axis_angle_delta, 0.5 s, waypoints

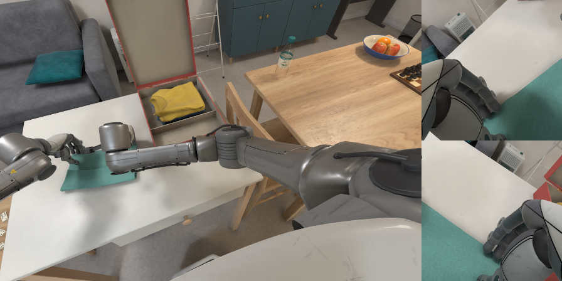R 666 82 20, 1 5 -100, 99 -15 0, 30, tips 15 27 134, 24 74 136, 7 74 135, -11 74 132. L 708 257 21, -2 -5 -100, -94 33 1, 30, tips 15 -28 134, 25 -73 135, 6 -74 135, -11 -74 131. Base. Head -24 53. Camera 124 -28 683, 54 -25 -80, -41 -91 0

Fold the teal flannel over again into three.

right position: -0.1 0.0 -0.2; gripper: 3.1; thumb: 0.0 0.0 0.0; middle: 0.0 0.1 0.0; ring: 0.0 0.0 0.0
left position: -0.1 -0.1 -0.6; rotation: 0.37 -0.91 -0.18 0.1; gripper: 3.0; thumb: 0.0 0.0 0.0; index: 0.0 -0.1 0.0; middle: 0.0 0.1 0.1
base: 0.0 0.0 0.0
